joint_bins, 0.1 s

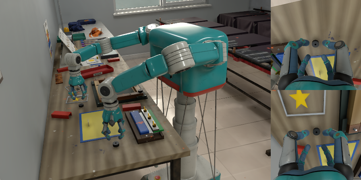R joints 74 39 -62 69 79 -92 -70, 569 -211 71, 0 0 -100, -39 92 0, 51, tips 0 -32 123, 32 0 123, 0 32 123, -32 0 123. L joints 98 51 -108 85 -71 63 71, 528 242 68, 0 0 -100, 91 42 0, 50, tips 0 32 123, 32 0 123, 0 -32 123, -32 0 123. Torso joints 422. Base. Camera 793 1110 672, -36 -84 -41, -90 42 -6

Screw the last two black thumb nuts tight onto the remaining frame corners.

127 128 128 128 127 129 120 104 128 128 128 128 128 128 128 128 128 128 128 128 127 128 127 128 128 126 136 100 128 128 128 128 128 128 128 128 128 128 128 128 128 128 128 128
